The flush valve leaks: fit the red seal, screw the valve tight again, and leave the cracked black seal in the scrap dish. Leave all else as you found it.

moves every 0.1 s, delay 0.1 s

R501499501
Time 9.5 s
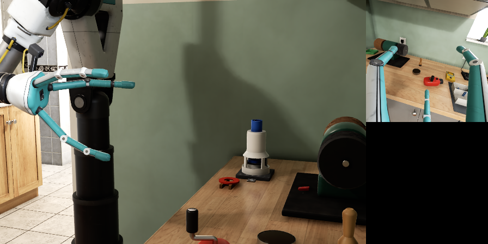C509 R472524465598513483479532408175t500404700i583548700m417548700e364539555

R506498506504498503500t500506500i495497500m505497500
R515497514511494507500t500512500i490494500m510494500
R528497528522491514500t500511500i490494500m510494500
R542498541531489520500t500511500i491495500m509495500
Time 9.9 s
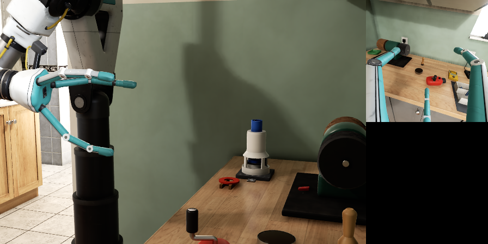C509 R476524468597520489481540410156t500415700i573542700m427542700e359535549

R553501552538491524500t500511500i490495500m510495500
R560504559542495526500t500511500i491495500m509495500
R561505563542501527500t500511500i491494500m509495500
R560505564541506527500t500511500i491494500m509494500
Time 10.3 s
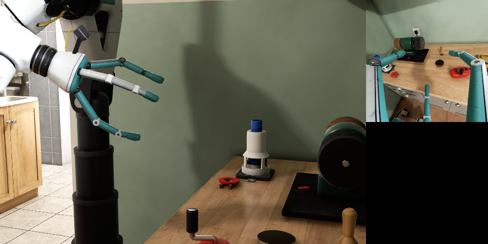C509 R494527489587548512470570435124t500432700i560534700m440535700e352519517

R556503564538510527500t500511500i490495500m509494500
R553501562536514526500t500511500i490495500m510494500
R549499558533517525500t500511500i490494500m510495500
R539498547527517521500t500511500i490494500m510495500
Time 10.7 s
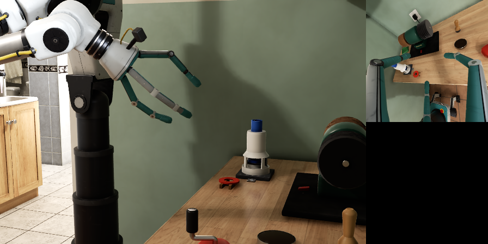C509 R508528507575563522446577465098t500445700i548528700m451528700e369505483

R527498534520515516500t500512500i490494500m510494500
R518498525514512511500t500503500i496498500m504498500
R514498522511510509500t500519497i477487496m523486496
R514498520510509508500t500503500i497498500m503498500
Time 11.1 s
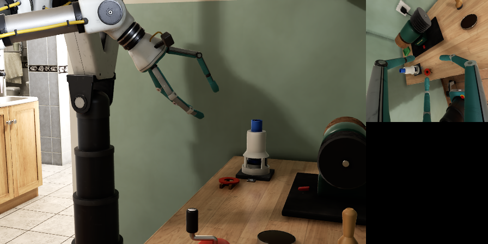C509 R516529517567570524430571490055t500465698i529517698m471517698e385491467

R515498520510509508500m498501500e531477480
R514498518510509508500e530499489
R514498519510509508500t500498500e531525497
R518498524512512510500e544551505
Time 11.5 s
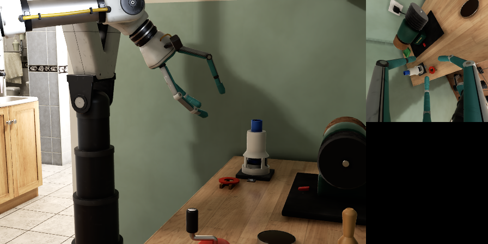C509 R519529521564573525425566503072t500458700i537521700m463521699e395488463

R523498531514516513500e561562510
R527497537516519515500e575561514
R529497540517521517500
R534497549519527521500
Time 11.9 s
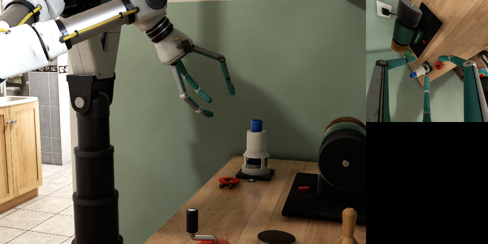C509 R527529533556578526418548531072t500458700i537521700m463521699e417507467

R540499560521534527500
R546501571521542533500e634523548
R549503578519548537500e635493549
R548506582514554538500e630463548
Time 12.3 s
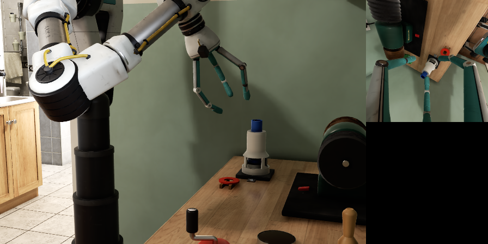C509 R538531550541588526427514567072t500458700i537521700m463521699e457516481

R546509583507558539500e622441551
R544511580500562536500e611429557
R542511575495563532500e597422565
R535510562491557525500e575427562
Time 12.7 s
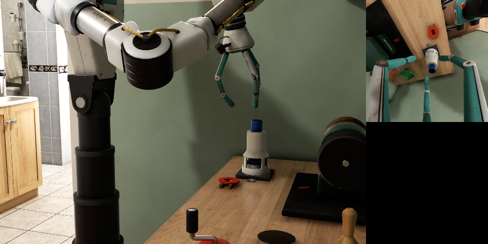C509 R552535578511599510489491599072t500458700i537521700m463521699e494497499

R528507548491548517500e553443555
R518504530493533510500e531466539
Re514484520
R503500506
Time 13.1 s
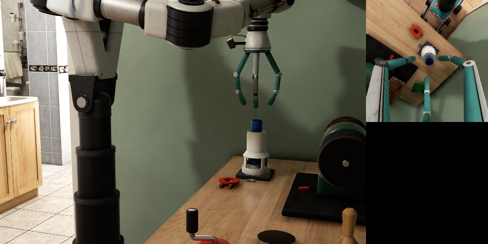C509 R557537587500600500525500597072t500458700i537521700m463521699e508482514

hold
hold
hold
hold
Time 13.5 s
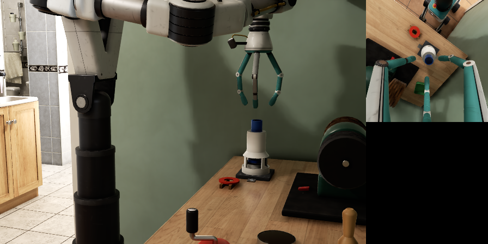C509 R557537587500600500526500597072t500458700i537521700m463521699e508482515

hold
hold
R499498504
hold
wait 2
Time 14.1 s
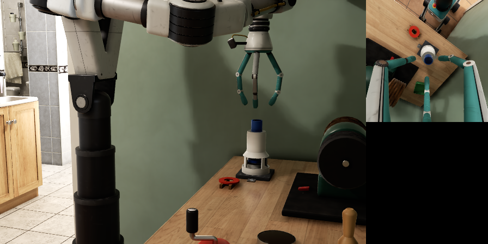C509 R557537587500600500526500597072t500458700i537521700m463521699e508482515

hold
R500508502500503500500
R501518504500505500500
R501535505500507500500
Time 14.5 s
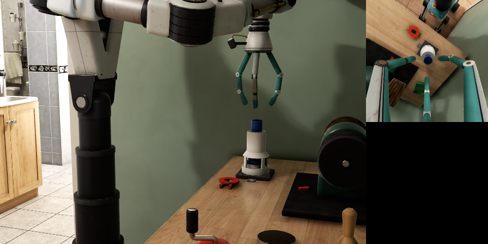C509 R558540588500600500529500596072t500458700i537521700m463521699e508483515

R501547505500506500500
R500556503500505500500
R499558502
R499550502
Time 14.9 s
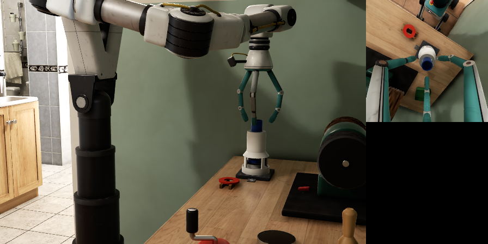C509 R558554589500600500534500594072t500458700i537521700m463521699e506491516

R499539501
R499524502
hold
hold
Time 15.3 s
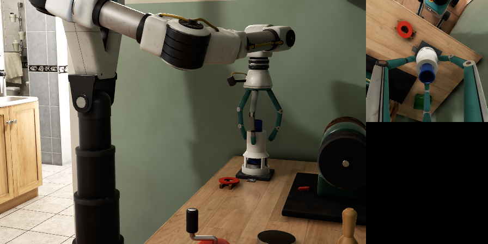C509 R558565589500600500534500594072t500458700i537521700m463521699e505496517

hold
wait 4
R499499500
hold
hold
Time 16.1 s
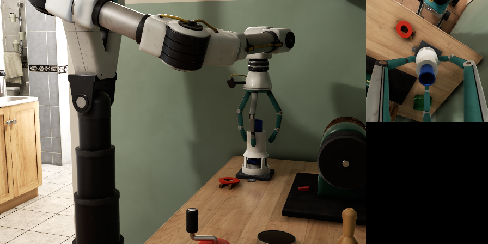C509 R558565588500600500534500594072t500458700i537521700m463521699e505496517

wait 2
R499498502499499500500t500506500i495497500m505498501
Rt500511500i490494500m510495501
Rt500512500i489494500m510494500
R500499502500495500500t500504499i495497499m505497499
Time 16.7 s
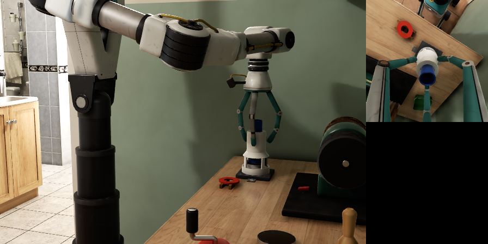C509 R558565589500600500533500594053t500468700i529517700m471517700e505496517

R500499502500476500500t500516496i480489494m519489494
R500499502500453500500t500530490i463479485m537479485
R500498502500434500500t500539486i453472478m548474478
R500498502500425500500i457469479m549479479
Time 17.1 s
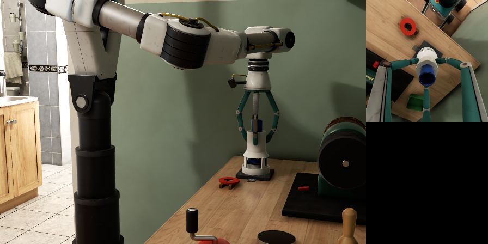C509 R557565588500600500496500600048t500471698i523520699m470511699e505494517

R500497502500420500500t500536487i461465479m551482478
R500497502500419500500i462464479m552482478
R499497502500418500500i460466479m550481479
R499497502500418499500
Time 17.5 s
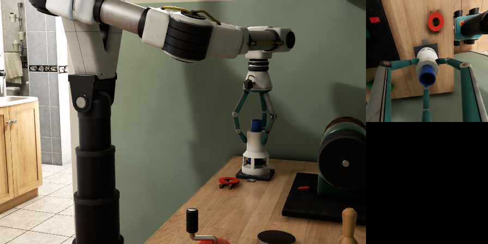C509 R558565589500600500430500571048t500471698i526517699m473514698e507489516

R498497501500418499500
R498497501500419499500i455469479m546478480
R498497500500419500500
R499497500500419500500
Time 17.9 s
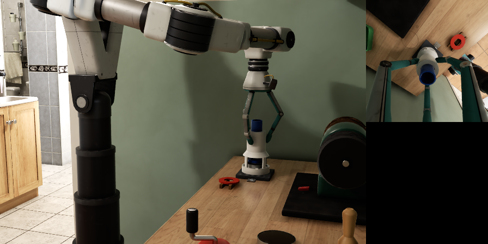C509 R558565589500600500402500481048t500471698i528516699m475515699e508486515

R499498500500419500500i454469478
R499498500500418499500
R500497500500418499500
R500497500500418499500
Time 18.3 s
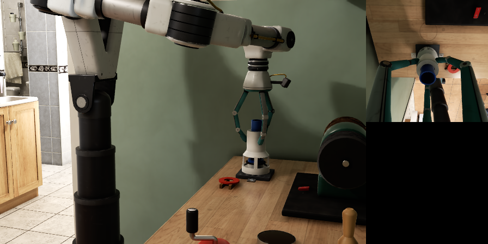C509 R557565589500600500443500418048t500471698i528516699m475515699e508482515

R500497500500419500500
R501497500500419500500
R501498500500419500500
R501497501501419500500
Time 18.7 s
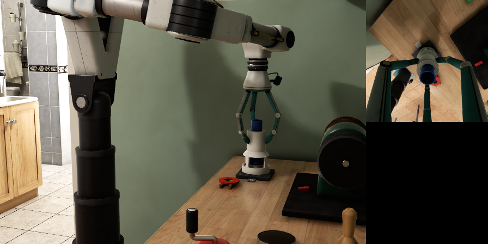C509 R557564589500600500526500403048t500471698i528516699m475515699e509480515

R501497501501419500500
R501498501500419500500
R501497502500418500500
R501497502500418500500
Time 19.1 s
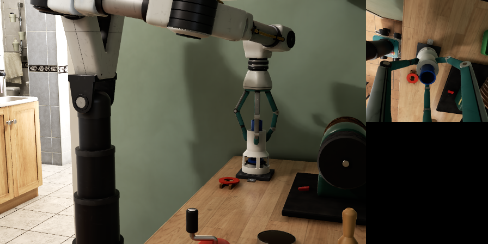C509 R557564588500600500590500457048t500471698i528516699m475515699e509478515

R501497503500418500500
R500498503500423500500
R500498503500443500500t500536488i455468478m546479480
hold
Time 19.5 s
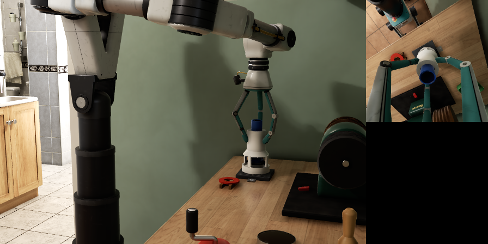C509 R558564588500600500588500547048t500471698i528516699m475515699e510476515

R499498503500485501500
hold
hold
hold
